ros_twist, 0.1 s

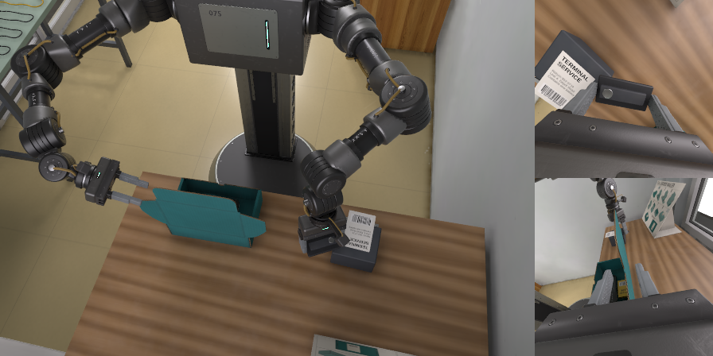R 603 -165 256, 0 94 -34, 100 0 0, 40. L 600 305 126, 12 6 -99, 47 -88 0, 89. Base. Camera 1086 312 1239, -50 -14 -85, -20 98 -5

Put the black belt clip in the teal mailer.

right_twist: {linear: {x: 0.000, y: 0.000, z: 0.000}, angular: {x: 0.00, y: 0.00, z: 0.00}}
right_gripper: {position: 0.040}
left_twist: {linear: {x: -0.126, y: -0.140, z: -0.001}, angular: {x: -0.03, y: 0.00, z: 0.68}}
left_gripper: {position: 0.079}
cmd_vel: {linear: {x: 0.000, y: 0.000}, angular: {z: 0.00}}
